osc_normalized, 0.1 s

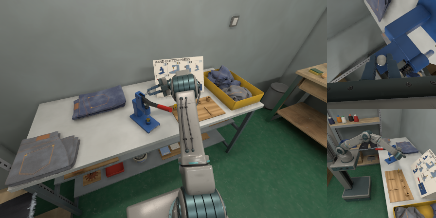R 710 -16 217, 13 95 -30, -45 -22 -87, 20. Base. Head -18 43. Camera 2 125 745, 69 -22 -69, -31 -95 0

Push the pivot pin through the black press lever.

[-0.007, 0.014, 0.000, 0.000, 0.000, 0.000, 0.83, 0.000, 0.000, 0.000, 0.000, 0.000]
